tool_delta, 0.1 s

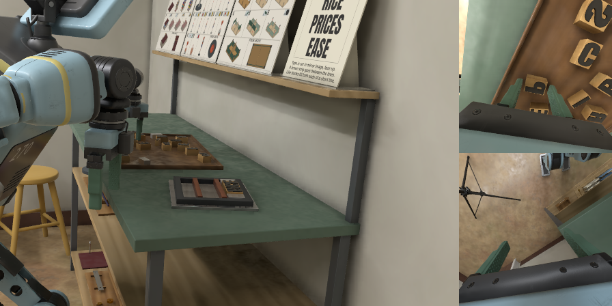R -202 292 904, 0 100 0, 5 0 100, 110. L -323 374 1811, 0 100 1, 84 0 54, 52. Base. Camera 410, 2 22 98, 100 -8 0

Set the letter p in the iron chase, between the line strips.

L500500500500500501460 B500500500
